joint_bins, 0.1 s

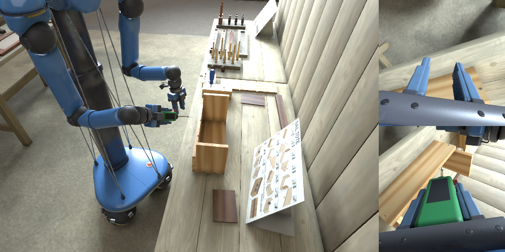R joints -15 0 118 51 -89 11, 424 55 251, 10 83 -54, -34 54 77, 46. L joints 5 -20 130 0 -103 -5, 327 238 120, 12 1 -99, 1 100 1, 40. Torso joints 717. Base. Camera 1033 -523 993, -46 55 -69, 77 64 -1

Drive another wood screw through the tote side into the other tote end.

138 120 121 145 136 117 99 127 130 131 125 131 128 122 128 128 128 128
